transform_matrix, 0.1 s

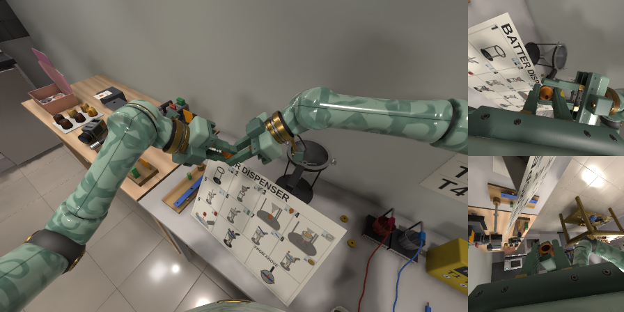R 427 6 1190, 0 76 -65, -100 1 0, 26. L 427 15 1197, 24 -76 -61, 1 -63 78, 25. Base. Head 0 47. Camera 106 3 1536, 68 -1 -73, -1 -100 0
right matrix: -0.006 -1.000 0.002 0.427 -0.646 0.006 0.763 0.006 -0.763 0.004 -0.646 1.190; gripper: 0.026
left matrix: 0.970 0.006 0.243 0.427 0.194 -0.625 -0.756 0.015 0.147 0.780 -0.608 1.197; gripper: 0.025
base: 0.000 0.000 0.000
head: -0.005 0.821

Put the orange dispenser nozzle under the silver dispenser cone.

right matrix: -0.003 -1.000 0.010 0.425 -0.644 0.010 0.765 0.003 -0.765 -0.004 -0.644 1.191; gripper: 0.021
left matrix: 0.969 0.015 0.248 0.427 0.202 -0.628 -0.751 0.013 0.144 0.778 -0.612 1.197; gripper: 0.019
base: 0.005 0.008 0.005
